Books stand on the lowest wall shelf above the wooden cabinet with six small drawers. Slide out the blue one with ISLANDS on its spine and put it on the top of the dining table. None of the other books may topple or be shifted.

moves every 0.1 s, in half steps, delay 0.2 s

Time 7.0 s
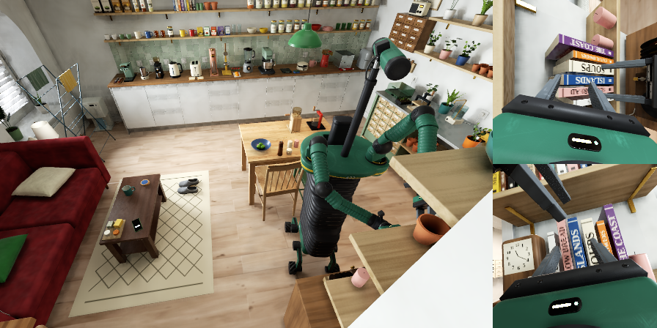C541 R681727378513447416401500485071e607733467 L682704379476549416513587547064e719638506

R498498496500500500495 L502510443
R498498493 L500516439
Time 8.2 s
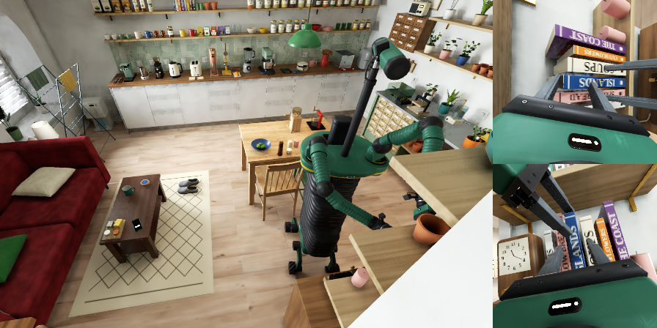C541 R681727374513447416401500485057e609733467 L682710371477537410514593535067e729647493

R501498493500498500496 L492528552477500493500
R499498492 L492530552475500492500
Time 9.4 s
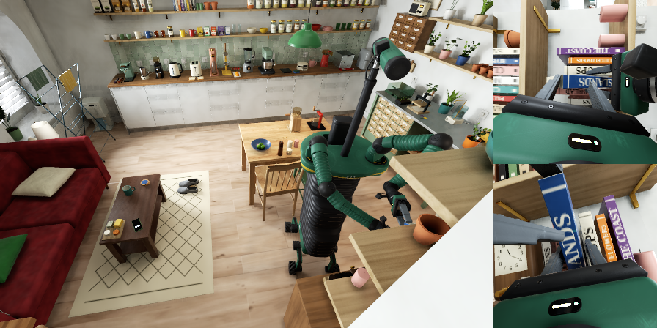C541 R681728371514447416401500484048e611733467 L678718394478493403521597488065e739663481

hold
R498500499
R497500497
R498500499
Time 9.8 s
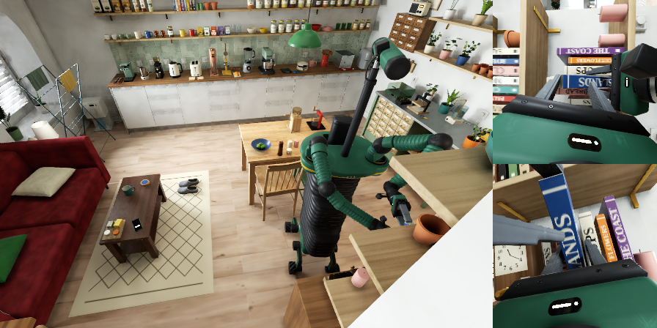C541 R681728371514447416401500484048e611733467 L678718394478493403521597488065e739663481

hold
hold
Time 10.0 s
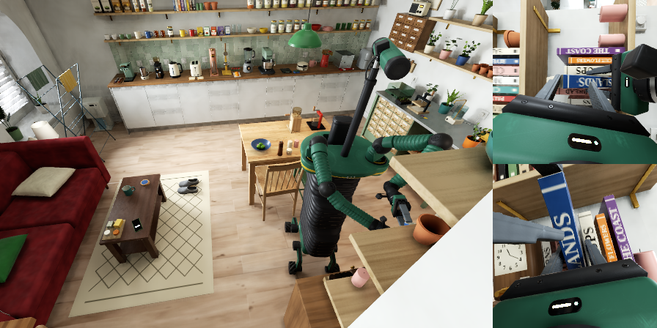C541 R681728370513447416401500484048e612733467 L678718394478493403521597488065e739663481

hold
R497498500500500500460
R497498500500500500460
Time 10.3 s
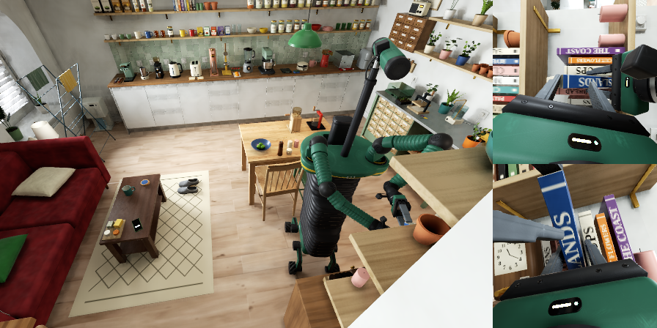C541 R681728370514447416401500484048e612733467 L678718394478493403521597488065e739663481

R497496500500500500460
R497496500498502499470
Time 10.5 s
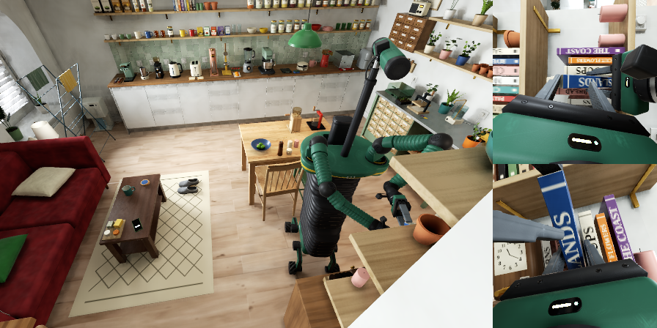C541 R681728370514447416401500484030e612733467 L678718394478493403521597488065e739663481

hold
hold
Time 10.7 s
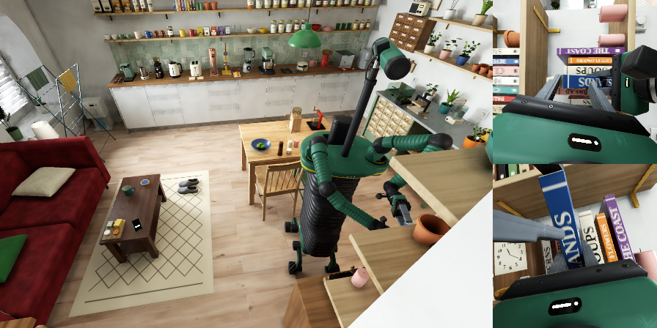C541 R681728370513447416401500484030e612734467 L678718394478493403522597488065e739663481

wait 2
L502484513504496498500
R496496502500500500500 L509466526508494499500
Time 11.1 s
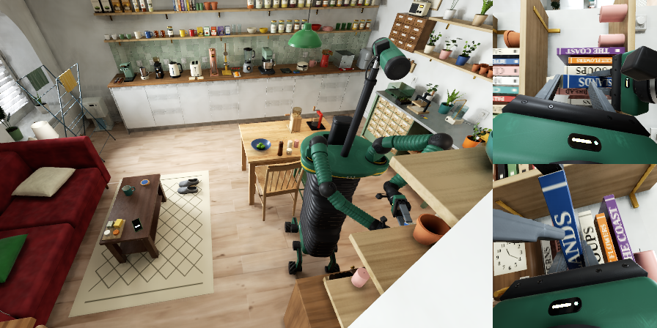C541 R681728370513447416401500485030e612734467 L678718394478493403521597488065e739663481

R493494508506500500500 L527468526516486500500
R494492516511500502500 L548484521521478503500
